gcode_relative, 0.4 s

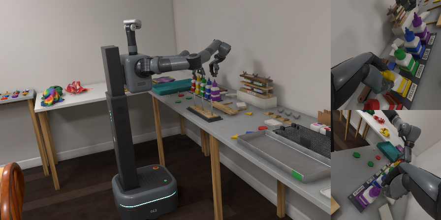R 613 -115 196, 0 0 -100, -24 97 -1, 3, tips 17 37 123, 24 54 124, 6 60 125, -14 43 56. L 610 151 129, 1 0 -100, -85 53 -1, 26, tips 21 -25 123, 26 -69 125, 6 -66 124, -14 -43 56. Base. Camera -482 -2172 669, 30 91 -29, 93 -34 -10

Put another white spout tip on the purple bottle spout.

T1 G91 G1 X-5.1 Y-2.1 Z-2.6 A0.2 B-0.2 C0.0 S0.0
T2 G91 G1 X0.0 Y0.0 Z0.0 A0.0 B0.0 C-0.1 S12.2
T2 M100 (thumb) 4.4 25.8 9.1
T2 M100 (index) 1.6 -17.8 5.9
T2 M100 (middle) 0.0 -11.3 4.7
